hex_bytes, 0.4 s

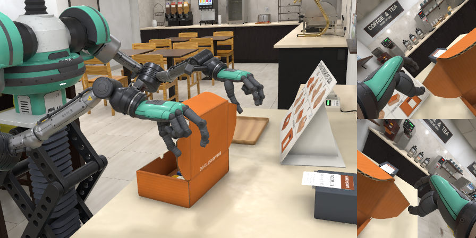R 9 295 790, 43 89 -16, 83 -46 -32, 55, tips 15 12 124, 24 82 126, 6 82 125, -10 40 66, -22 39 59. L 194 296 1112, 35 89 -30, -67 46 58, 55, tips 15 -12 125, 23 -82 125, 7 -82 125, -10 -40 67, -22 -39 60. Base. Camera 495, -2 28 96, 100 5 0

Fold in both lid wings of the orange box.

8DE7467918008008006E38008008008008008008008008008008008008008008008D68BC7948008008006BB800800800800800800800800800800800800800800800800800800
